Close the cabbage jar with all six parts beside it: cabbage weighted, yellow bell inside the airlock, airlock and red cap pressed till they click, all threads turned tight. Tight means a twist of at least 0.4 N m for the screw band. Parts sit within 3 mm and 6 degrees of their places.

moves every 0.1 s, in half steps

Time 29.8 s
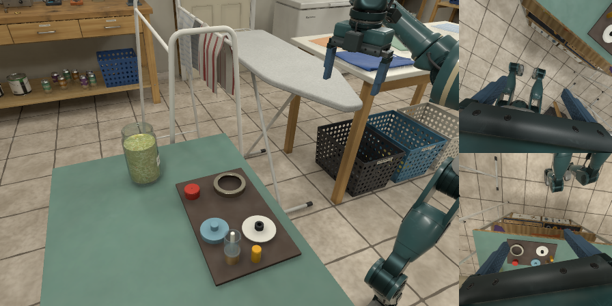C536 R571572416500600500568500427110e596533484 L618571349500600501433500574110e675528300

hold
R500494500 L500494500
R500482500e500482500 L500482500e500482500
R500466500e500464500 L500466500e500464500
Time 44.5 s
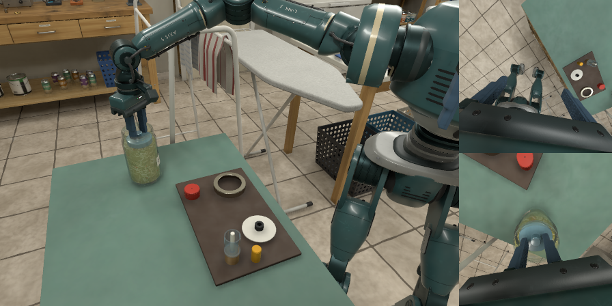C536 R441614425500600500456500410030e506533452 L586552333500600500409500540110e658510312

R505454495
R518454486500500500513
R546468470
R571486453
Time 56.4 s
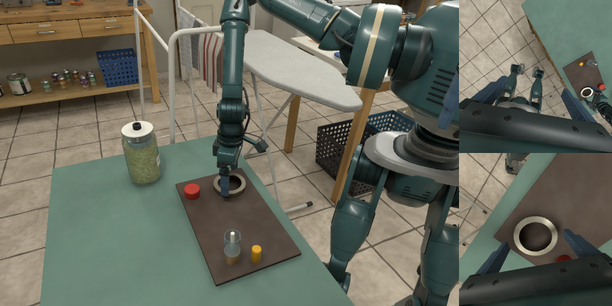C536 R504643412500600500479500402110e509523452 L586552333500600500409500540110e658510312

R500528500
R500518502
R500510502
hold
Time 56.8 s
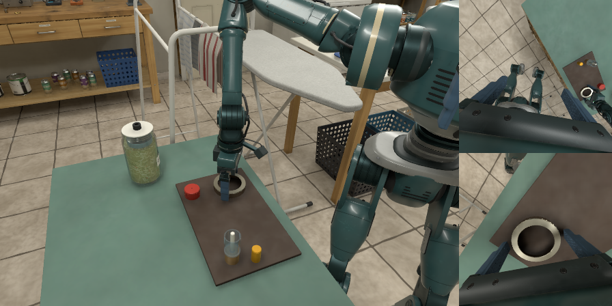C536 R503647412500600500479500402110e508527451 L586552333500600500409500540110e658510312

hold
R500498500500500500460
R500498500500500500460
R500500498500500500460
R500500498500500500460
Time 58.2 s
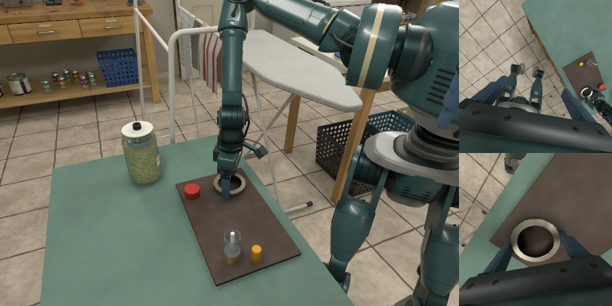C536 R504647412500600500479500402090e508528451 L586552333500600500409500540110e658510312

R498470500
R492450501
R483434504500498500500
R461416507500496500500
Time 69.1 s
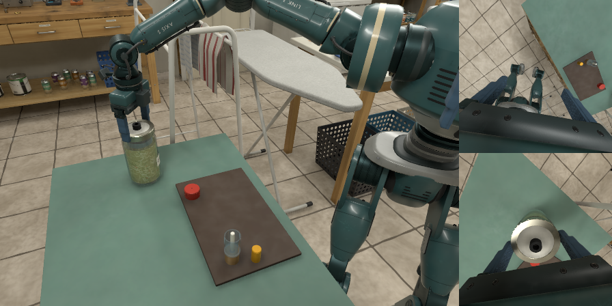C536 R440612426500600501538499592090e505525444 L587552333499600500409499540110e658510312

R499524496496612501500
R499524496496612501500
R499524494494606501500
R499524494496588501500
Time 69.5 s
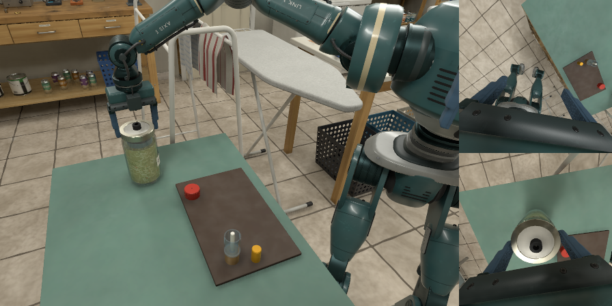C536 R440612426500600501592499538090e505523439 L587552334499600500409499540110e658510312

R499522494496566501500
R499522494496546501500
R499522494496534501500
R499522494498528502500
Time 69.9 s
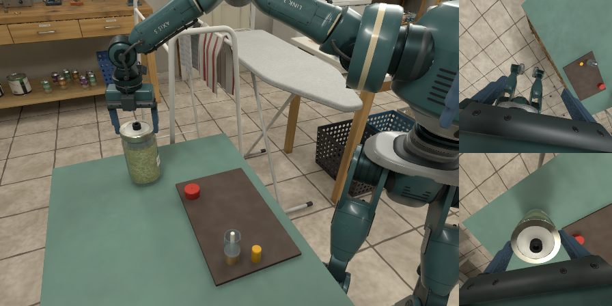C536 R440612426501600501600499507090e504522437 L587552334500600500409499540110e658510312

R499522494498524502500
R499522494498520502500
R499522494498520502500
R497522496498518502500
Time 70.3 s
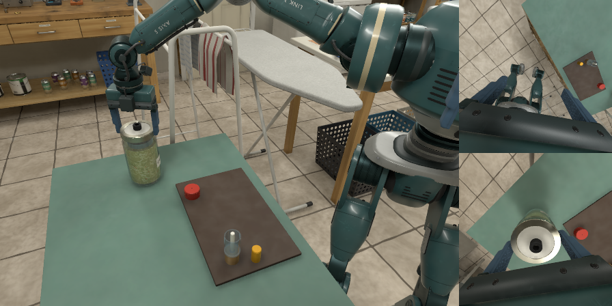C536 R441612426500600501600500493090e504521435 L587552333499600500409499540110e658510312

R496522498498514500500
R494520499498510500500
hold
R496520501
hold
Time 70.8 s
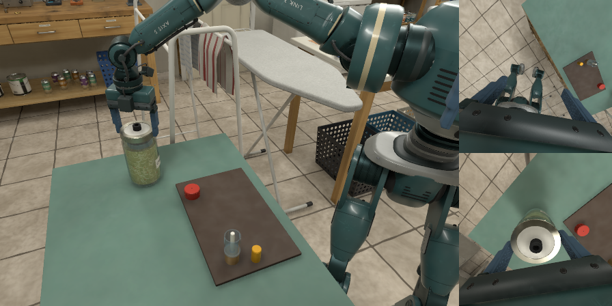C536 R441612425501600500599499488090e504521435 L587552333499600501409499540110e658510312

hold
R498520502
R500520502500504502500
R500524502
R500528502500506500500
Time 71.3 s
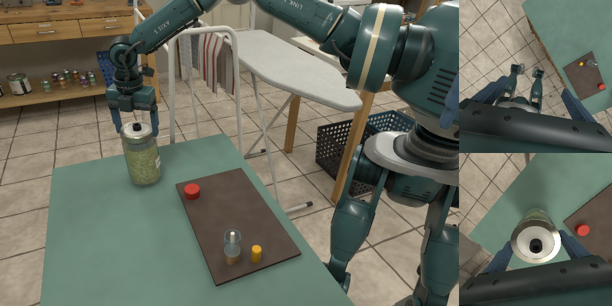C536 R441612425500600500599500487090e505521435 L587552333499600500409499540110e658510312

R500528502500510500500
R500528502500514500500
R496506499500500500500
hold
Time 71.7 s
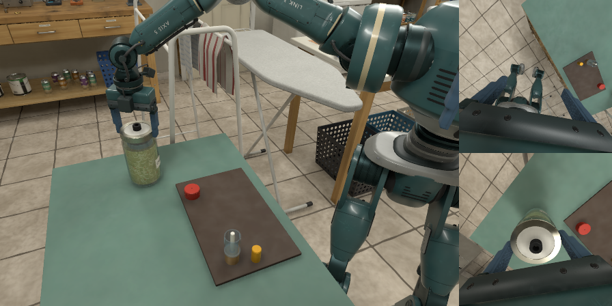C536 R440613425500600500599500485090e505521435 L587552333500600500409500540110e658510312

R496504499
hold
hold
R498502500
hold
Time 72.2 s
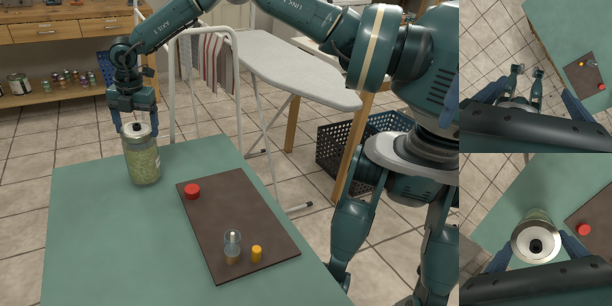C536 R440613425500600500599500486090e505520435 L587552333500600500409500540110e658510312

hold
hold
R500500500
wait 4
R500500500500500500511
hold
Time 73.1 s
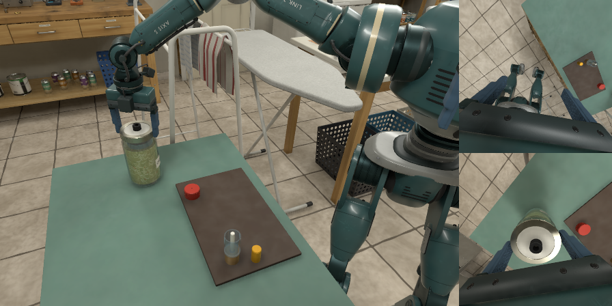C536 R440613425500600500599500486097e505520435 L586552333500600500409500540110e658510312

hold
hold
R498496500
R498484500
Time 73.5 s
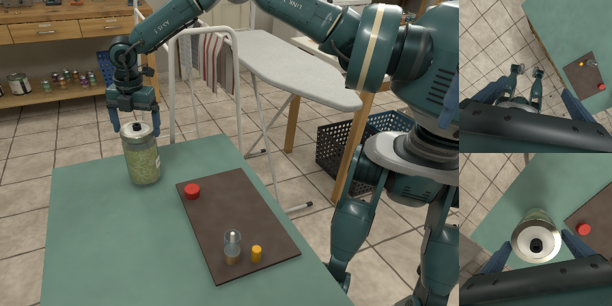C536 R440612425500600500599500486101e505520435 L586552333500600500409500540110e658510312

R498470498498498500500
R502458496
R512460485500496500460
R531472464500490498460
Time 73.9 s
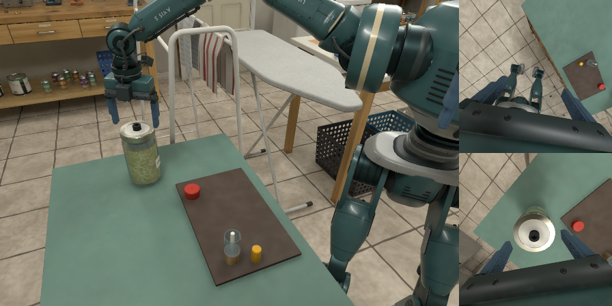C536 R442604423500600500599500488094e507515435 L586552333500600500409500540110e658510312

R552486440500478498460
R569496420500466500466
R578504407500458500500
R583510404500452498500
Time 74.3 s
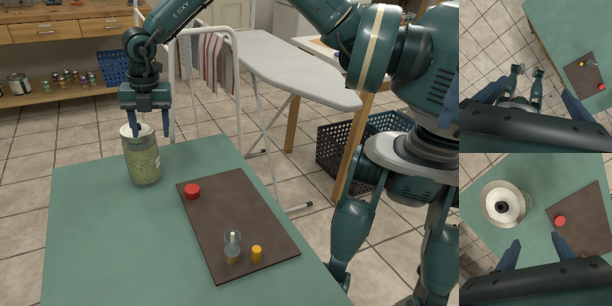C536 R457603406500600500599500515058e512506431 L587552333500600500409500540110e658510312

R585516406500446498500
R583520406500442498500
R583522406500440498500e504492470
R585524406500440498500e495506479
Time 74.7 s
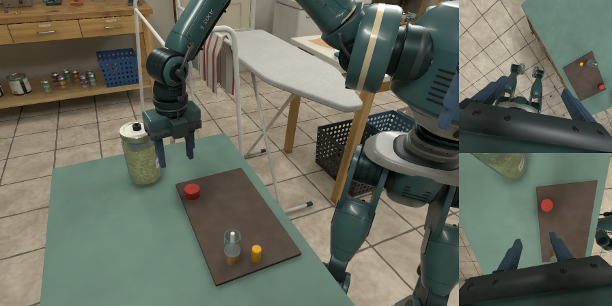C536 R475607386500600501584500555056e515502424 L586552333500600500409500540110e658510312

R585526406500442498500e486516484
R583528406498446498500e481522471
R580532407498450498500e481526461
R580534409498454498500e482530449
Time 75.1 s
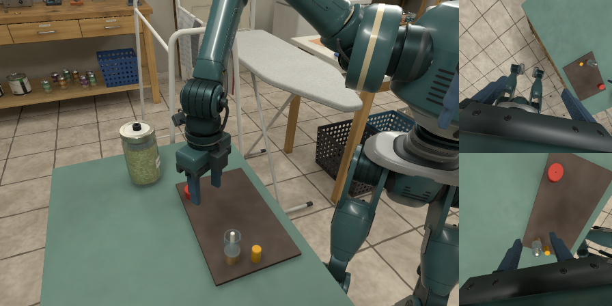C536 R492613366500600501555499583056e512506417 L586552333500600500409500540110e658510312

R575536419498462500500e480536449
R561538433498474500500e484534450
R543534451498486498500e487532460
R524528471e489526476
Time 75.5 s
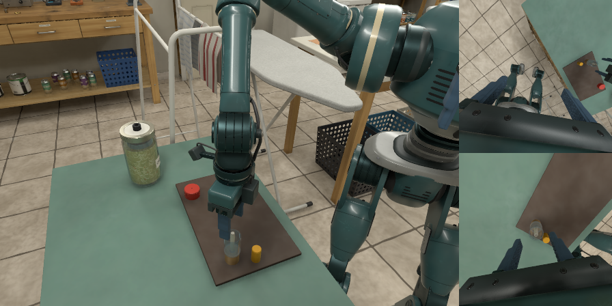C536 R504620353500600501540499592056e509512406 L586552333500600500409500540110e658510312

R510518487e491518491
R504510497e496508498
R500502500500500500500e498504502
Re500500502
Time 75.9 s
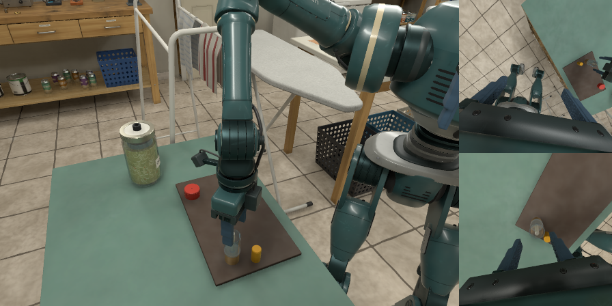C536 R504622352501600501540499592056e507515405 L586552333500600500409500540110e658510312

hold
hold
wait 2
R500510502
R499522504498500502500
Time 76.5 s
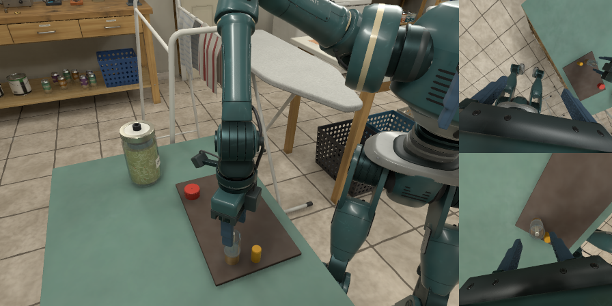C536 R504623352500600500540500592056e507515404 L586552333500600500409500540110e658510312

R497534508
R497544510
R499548506
R500544502
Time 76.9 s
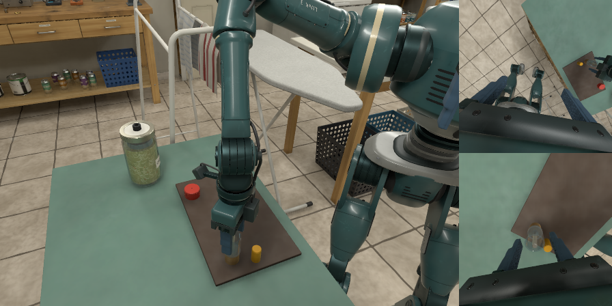C536 R504633354500600500540500592056e506519401 L586552333500600500409500540110e658510312

R500530500
R500520500
hold
hold
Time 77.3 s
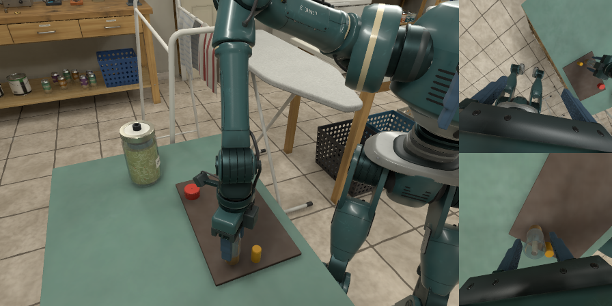C536 R504636354500600499540501592056e506522398 L586552333500600500409500540110e658510312

hold
R500500502500500500460
R500500502500500500460
R500500500500500500460
R500500500500500500460
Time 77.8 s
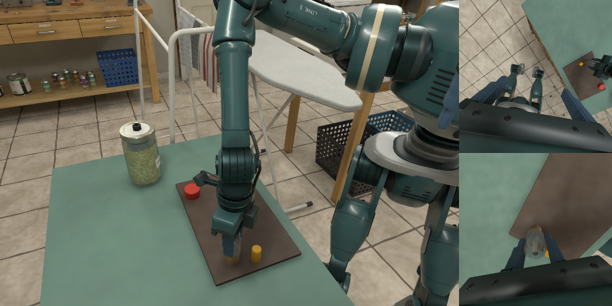C536 R504636354500600499540501592036e506521398 L586552333500600500409500540110e658510312

R500500500500500500490
R500500500500500500490
R500500500500500500490
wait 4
R500488500
R500470500
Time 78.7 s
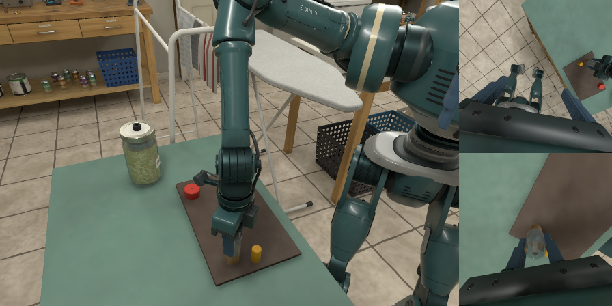C536 R504636354500600499540501592035e506521399 L586552333500600500409500540110e658510312

R496452503
R489438511
R468428532502500500500
R449424556
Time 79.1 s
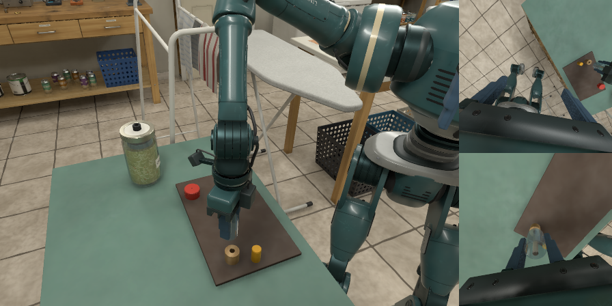C536 R501623357500600499540501592035e507515409 L586552333500600501409500540110e658510312

R434432572
R429440580
R425448585502500502500
R422452587
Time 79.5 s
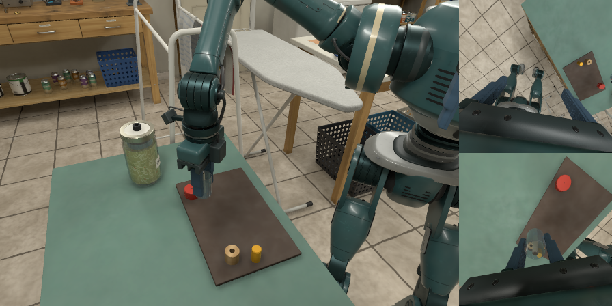C536 R489611371500600499540501592035e508513432 L586552333500600501409500540110e658510312

R420456589
R420460591
R420466591504502501500
R418468592
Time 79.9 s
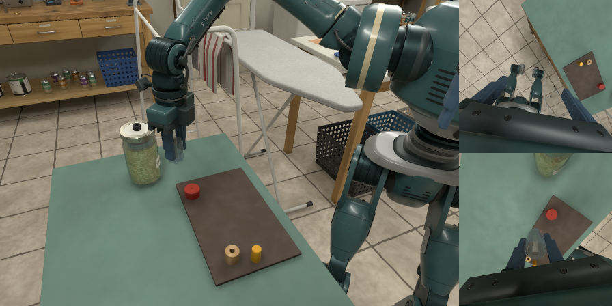C536 R470601391501600499540501592035e512513444 L586552333500600501409500540110e658510312

R418470592
R420474593502500502500
R422480593
R424486587
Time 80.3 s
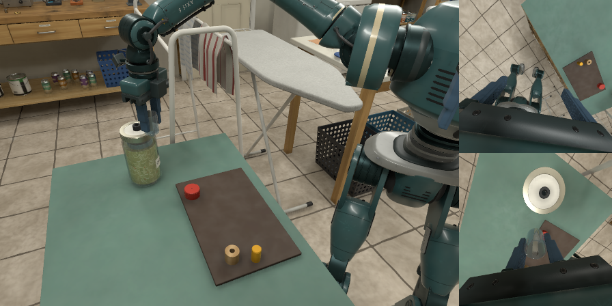C536 R455597408500600499540500592035e512516450 L586552333500600501409500540110e658510312

R434492576
R448498562
R465500540
R479502526
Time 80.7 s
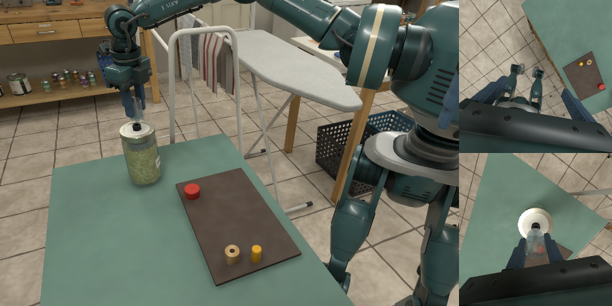C536 R442596424500600499540501592035e510522450 L586552333500600500409500540110e658510312

R491502511
R498500504
hold
hold
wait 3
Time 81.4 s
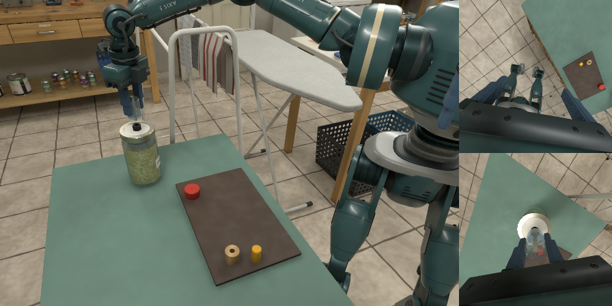C536 R441596425500600500540500592035e509522450 L586552333500600500409500540110e658510312

R500508498
R499514496
R498518498
R500516500
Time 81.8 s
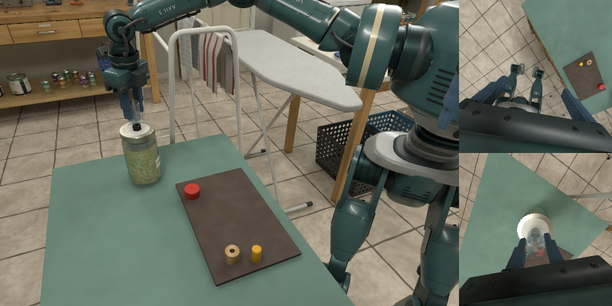C536 R440599425500600500540500592035e508524450 L586552333500600500409500540110e658510312

hold
hold
R500506500
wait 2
R500500498
R500492498
